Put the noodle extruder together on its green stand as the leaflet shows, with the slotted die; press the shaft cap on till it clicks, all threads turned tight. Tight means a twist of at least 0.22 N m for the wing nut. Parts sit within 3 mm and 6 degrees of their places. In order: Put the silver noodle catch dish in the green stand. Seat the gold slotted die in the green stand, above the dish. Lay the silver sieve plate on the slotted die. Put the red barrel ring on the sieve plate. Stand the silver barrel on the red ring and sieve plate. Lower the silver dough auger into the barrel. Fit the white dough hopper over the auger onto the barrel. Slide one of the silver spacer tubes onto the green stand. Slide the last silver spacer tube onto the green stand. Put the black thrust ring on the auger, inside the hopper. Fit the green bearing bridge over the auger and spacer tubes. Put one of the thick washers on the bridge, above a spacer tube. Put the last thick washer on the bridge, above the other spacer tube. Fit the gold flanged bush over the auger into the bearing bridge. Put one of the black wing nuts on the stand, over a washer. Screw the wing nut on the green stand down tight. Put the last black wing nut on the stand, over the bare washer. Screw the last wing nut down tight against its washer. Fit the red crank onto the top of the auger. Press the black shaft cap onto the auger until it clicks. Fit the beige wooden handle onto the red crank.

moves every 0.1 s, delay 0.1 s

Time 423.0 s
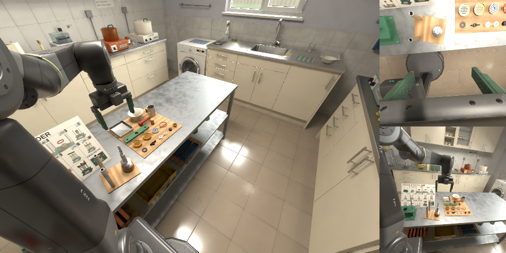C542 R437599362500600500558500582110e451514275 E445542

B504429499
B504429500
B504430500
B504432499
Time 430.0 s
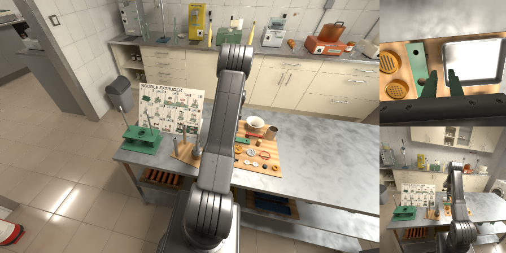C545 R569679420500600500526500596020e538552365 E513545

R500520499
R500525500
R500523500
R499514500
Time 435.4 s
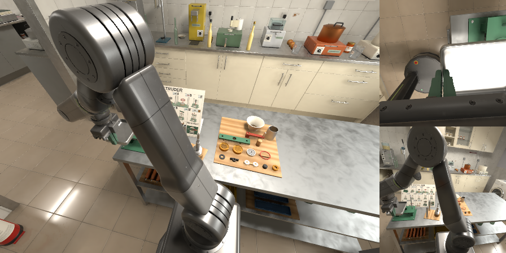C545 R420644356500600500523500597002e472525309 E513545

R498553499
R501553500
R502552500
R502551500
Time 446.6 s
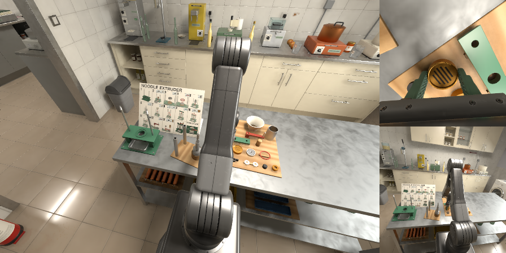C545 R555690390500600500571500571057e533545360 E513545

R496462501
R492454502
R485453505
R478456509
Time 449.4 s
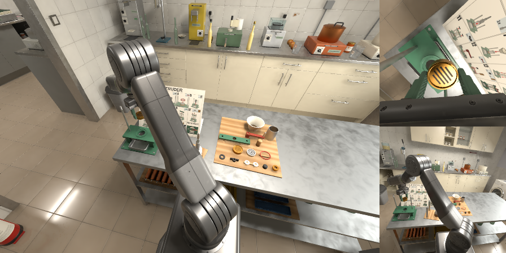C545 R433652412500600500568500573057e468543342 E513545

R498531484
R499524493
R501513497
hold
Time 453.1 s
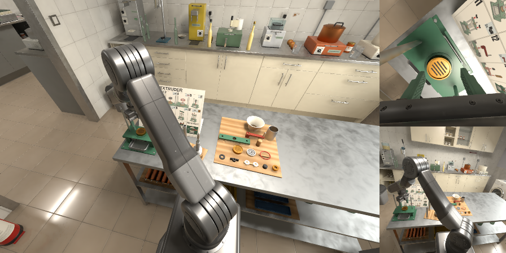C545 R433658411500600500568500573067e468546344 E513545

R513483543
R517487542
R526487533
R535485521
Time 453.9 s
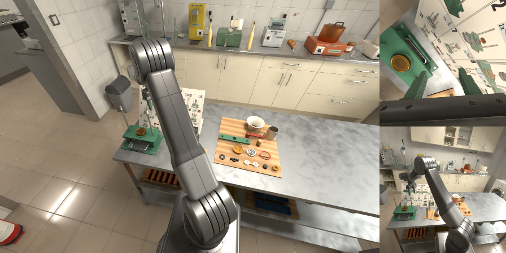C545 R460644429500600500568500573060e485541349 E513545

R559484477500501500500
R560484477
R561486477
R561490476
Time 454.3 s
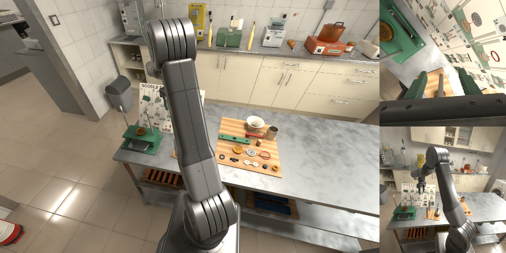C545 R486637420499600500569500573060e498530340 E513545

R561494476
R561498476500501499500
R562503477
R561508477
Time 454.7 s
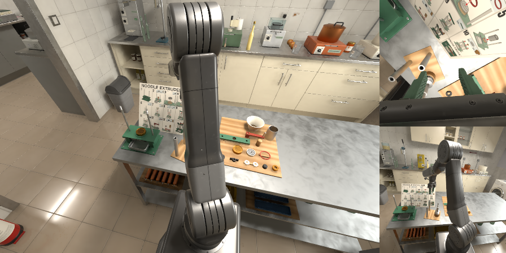C545 R512636410499600500569500572060e510524333 E513545

R560513477
R559516477
R558521478
R557525478
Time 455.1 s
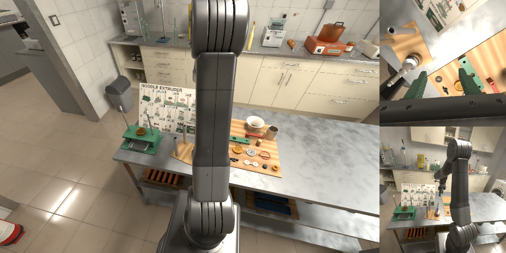C545 R538642400499600500569500572060e521524333 E513545

R555528479500501499500
R554530480
R554531480
R554531479
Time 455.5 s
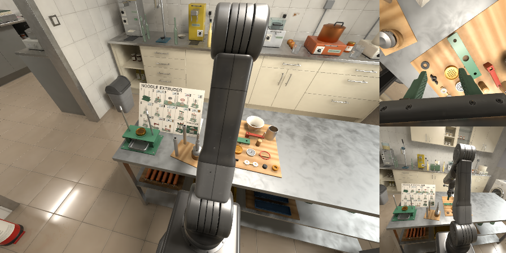C545 R562655391499600500570500571060e533528338 E513545

R554530479
R553530480
R546529483
R537528487
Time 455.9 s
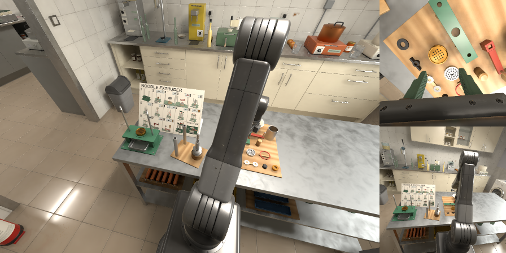C545 R585668383499600500570500571060e549536343 E513545

R523526492
R510523496
R502513498
R499504499
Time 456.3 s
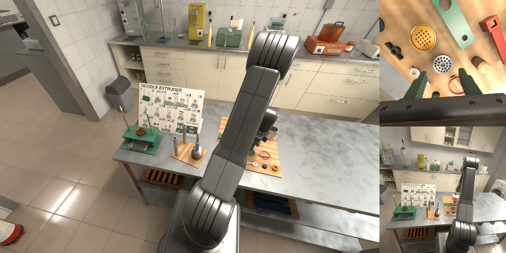C545 R593679379500600500570500571060e555542347 E513545

hold
R499499500500501500500
hold
R500501499
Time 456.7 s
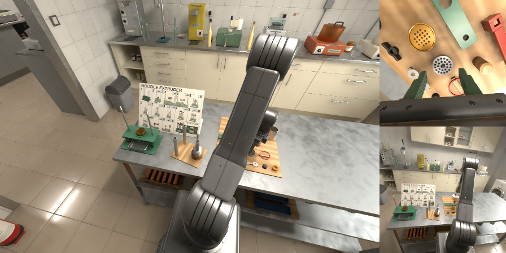C545 R593679380500600500570500571060e555542348 E513545

R499511499
R499520500
R499525500
R499523499
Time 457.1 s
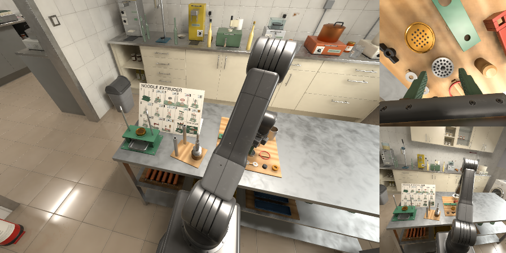C545 R593685380500600500571500571060e558547352 E513545

R499514499
hold
hold
R499499499500500500460
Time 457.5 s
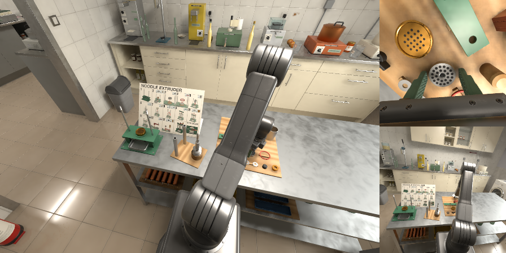C545 R593690380500600500571500571060e559550354 E513545

R499499499500500500460
R499499499500500500460
hold
R499499500500500500490
R499499500500500500490
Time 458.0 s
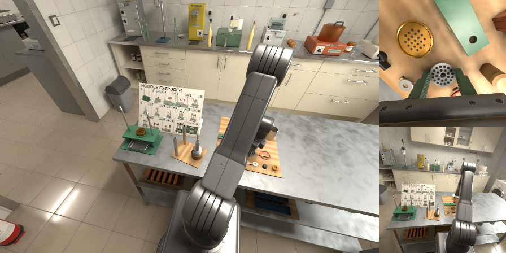C545 R593690380500600500571500571049e559550354 E513545

R499499499500500500490
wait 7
R498499500
hold
hold
hold
R499489499
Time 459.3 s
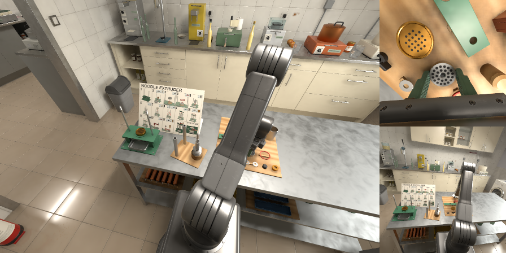C545 R593690380500600500571500571049e559550354 E513545

R496478500
R487471504
R475470508
R461470514
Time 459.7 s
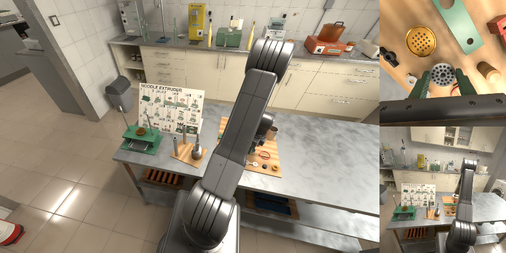C545 R589681381500600500571500571049e552542349 E513545

R451470517500499500500
R446471519
R445471519
R445471519
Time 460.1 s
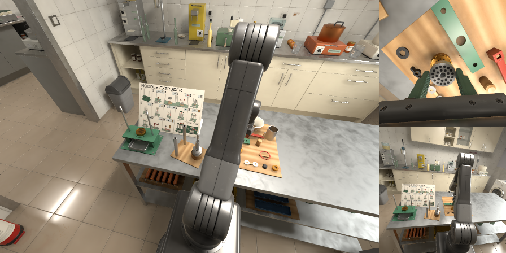C545 R568669389500600500570500571049e535533345 E513545

R445470520
R445471520
R444472520
R443475520
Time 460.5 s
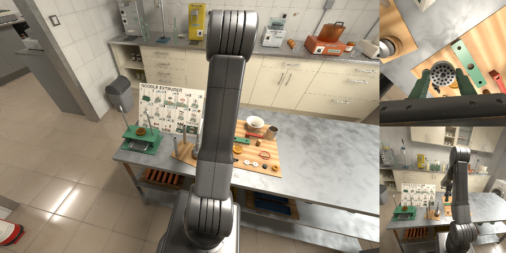C545 R545656398500600500570500571049e521528340 E513545

R443477520500499500500
R442479521
R441481522
R441485522
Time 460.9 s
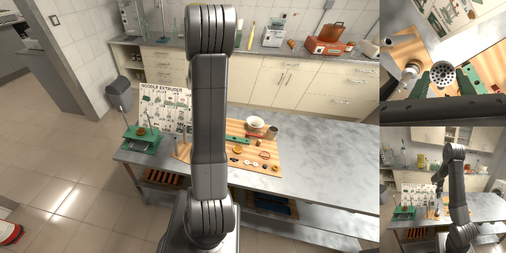C545 R520647407501600500569500572049e509527338 E513545

R441488521
R440490521501499501500
R440492521
R440495521
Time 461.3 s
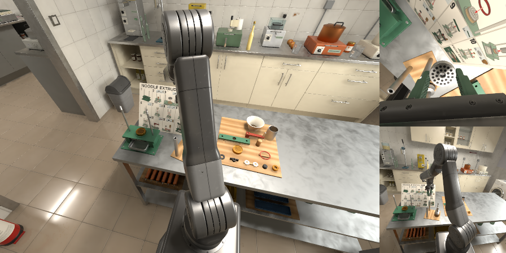C545 R493642417501600500569499572049e498531341 E513545

R440498522
R440500522
R440500521
R441500520500499501500
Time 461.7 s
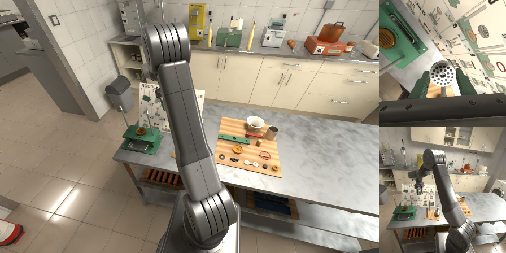C545 R467642426501600500569500572049e485540348 E513545

R442500517
R448502505
R457504491
R468505475
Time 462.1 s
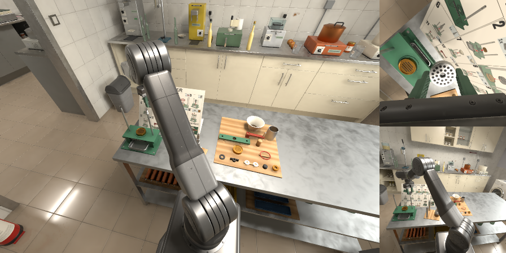C545 R443643431500600500568500573049e473548351 E513545

R477507463
R485509456
R489513455
R492523462
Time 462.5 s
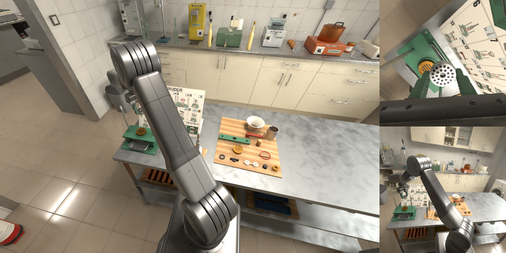C545 R433647416500600500568500573049e470543342 E513545

R495531472
R498531484
R500524493
R501513498
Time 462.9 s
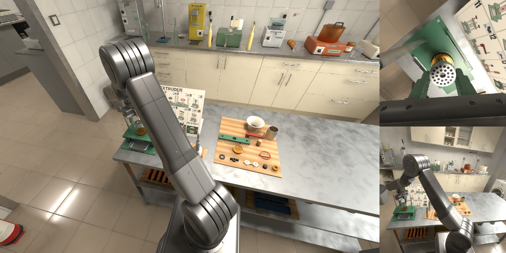C545 R431660406500600500568500573049e466545342 E513545

hold
hold
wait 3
R502499499
hold
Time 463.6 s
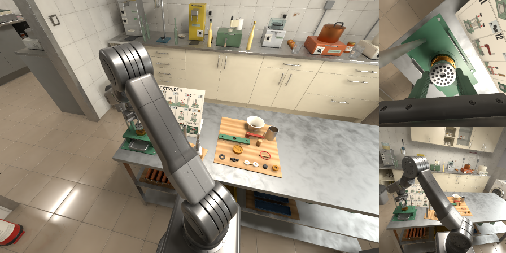C545 R431662406500600500568500573049e466545342 E513545

hold
hold
R501505498
R502512497
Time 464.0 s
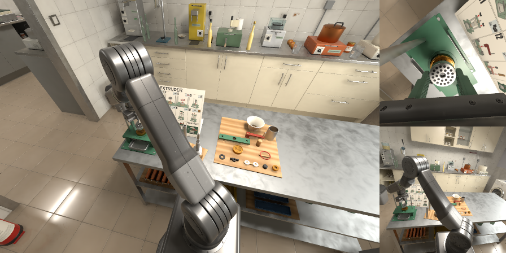C545 R431663406500600500568500573049e466546342 E513545

R502514498
R501512499
R501510499
R501507498
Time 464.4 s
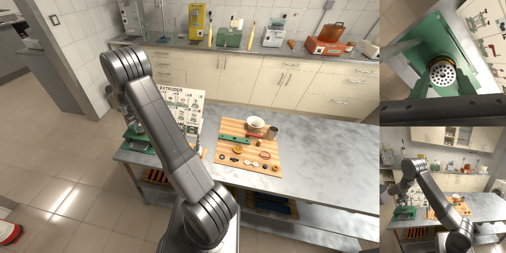C545 R432669405500600500568500573049e464548344 E513545

R500503499
R500500499
hold
hold
R501499499
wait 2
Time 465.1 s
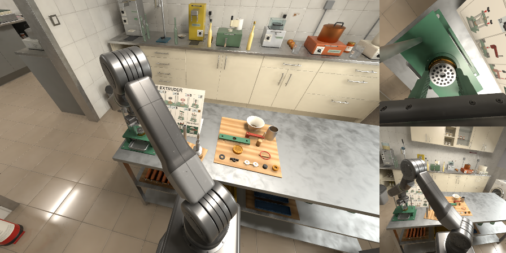C545 R432670405500600500568500573049e464549344 E513545

hold
hold
hold
hold
hold
R501499499500500500511
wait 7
R500489499
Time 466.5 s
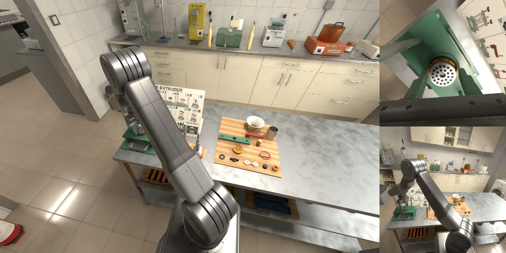C545 R432670405500600500568500573060e464549344 E513545

R501478501
R503466508
R505462517500500500509
R507467529
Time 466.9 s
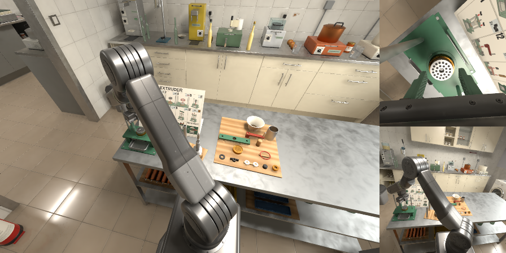C545 R432659408500600500568500573060e468544343 E513545

R510477538
R514485543
R519489541501499500500
R527490532501498500500
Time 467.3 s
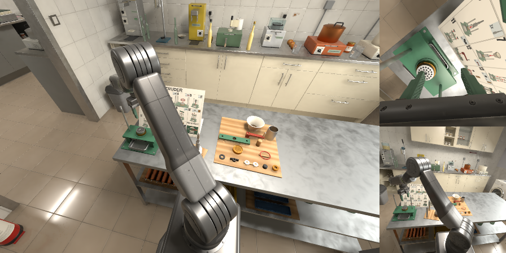C545 R437650425500600500568500573069e471549351 E513545

R537491519500498500500
R548493502500497500500
R556494489501496500500
R560494480501495500500
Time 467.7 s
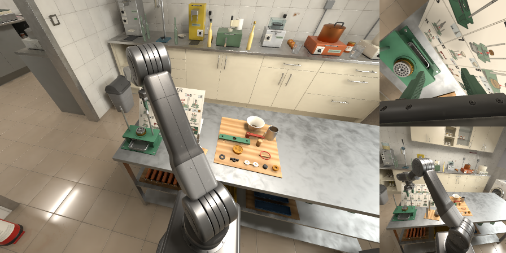C545 R455647431500600500565500576069e481544351 E513545

R561495478500495500500
R561495477500495500500
R561496477500495500500
R562497477500495499500
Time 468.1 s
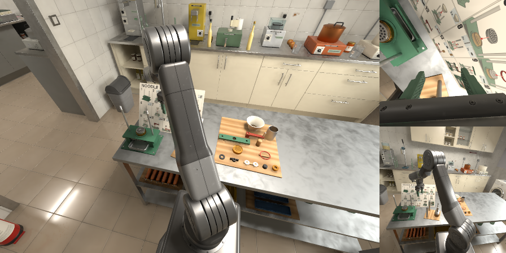C545 R481645422499600501559500581069e495534345 E513545

R562498478500495499500
R561500477500495499500
R561502477500495500500
R561504477500495500500
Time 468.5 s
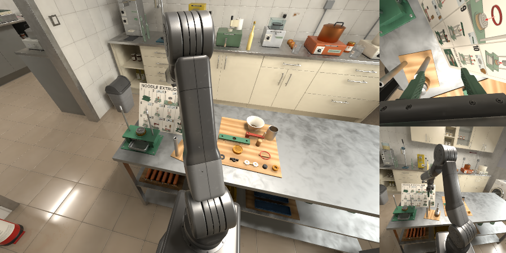C545 R508646412499600501552500585069e507528339 E513545

R561505477500495499500
R561507478500495499500
R561509478500496499500
R560512478499496499500
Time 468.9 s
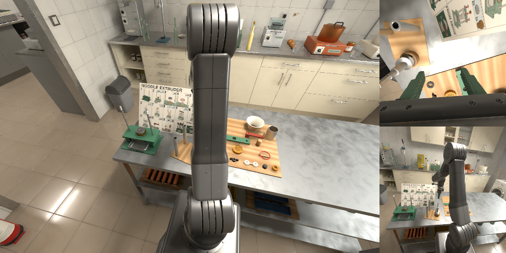C545 R534648403499600501546500589069e519526337 E513545

R559513478500495499500
R559515478500495499500
R559516478500495499500
R559518478500495500500
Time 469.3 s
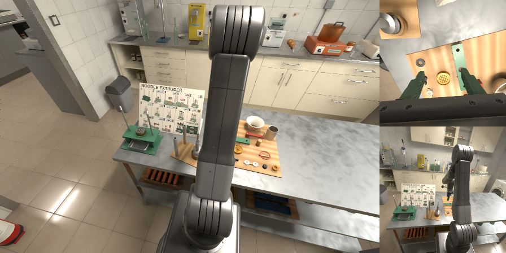C545 R560655393499600500539500592069e532528339 E513545

R558519479500496500500
R558519479500496499500
R558519479500495499500
R558519479500495499500
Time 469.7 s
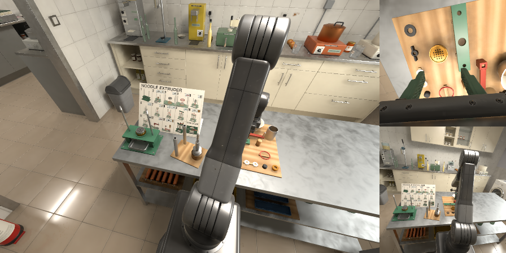C545 R585663384499600500533500594069e548534341 E513545

R556520480500496499500
R548519483500496499500
R537519486500497499500
R522520492500498499500
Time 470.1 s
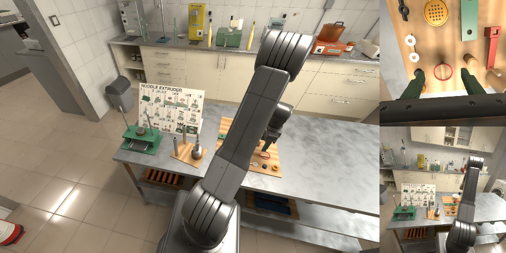C545 R608672376499600500527500596069e563541342 E513545

R509520496
R502512499
hold
hold
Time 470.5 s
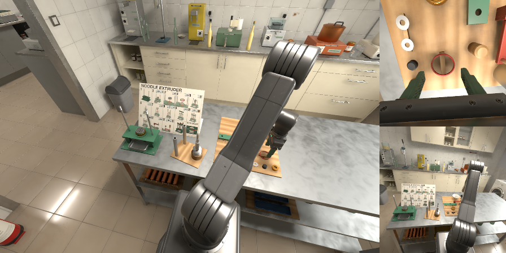C545 R612679375499600500525500597069e566545344 E513545

hold
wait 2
R497500500
hold
hold
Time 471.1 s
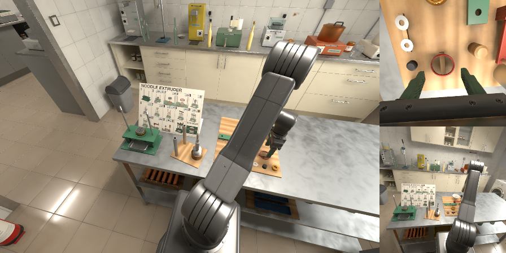C545 R612679375500600500525500597069e566545344 E513545

hold
R499510499
R499520499
R499525500
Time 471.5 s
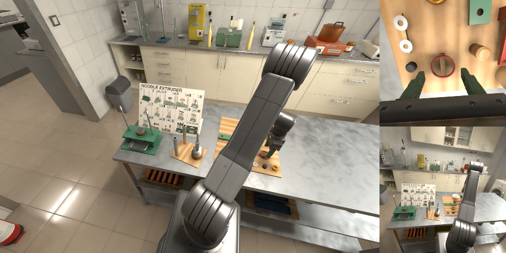C545 R612683375499600500525500597069e568548346 E513545

R499523500
R499514499
hold
hold
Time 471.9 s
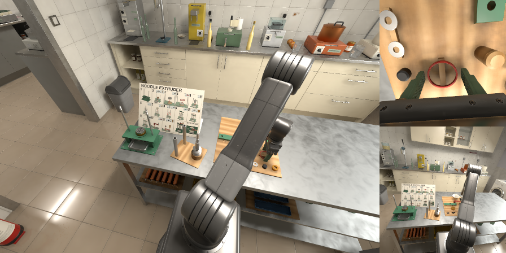C545 R611690375499600500525500597069e570553349 E513545

R499499500500500500484
R499499500
hold
hold
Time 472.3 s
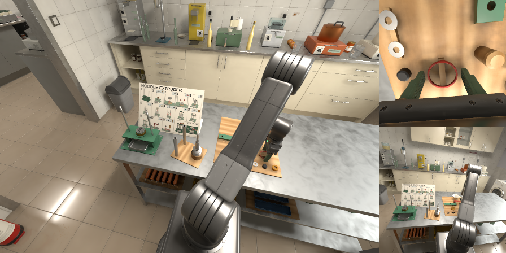C545 R612690375499600500525500597057e570553349 E513545

hold
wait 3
R498488499
R496477500
R486472504500501499500
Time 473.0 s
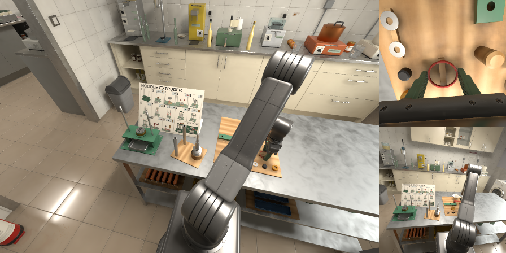C545 R611687375499600500525500597057e568549347 E513545

R474472509500502500500
R459472514500503500500
R449474517500504500500
R443474519500505500500
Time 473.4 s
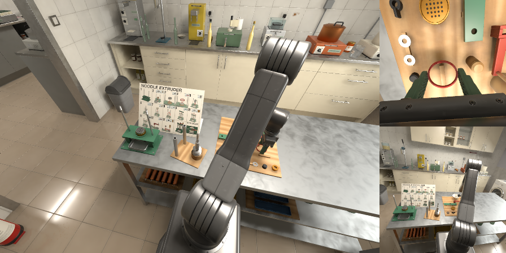C545 R598675380500600500529500596057e554539345 E513545

R442474519500505501500
R442473519500505501500
R443474520500504501500
R443474520500504500500
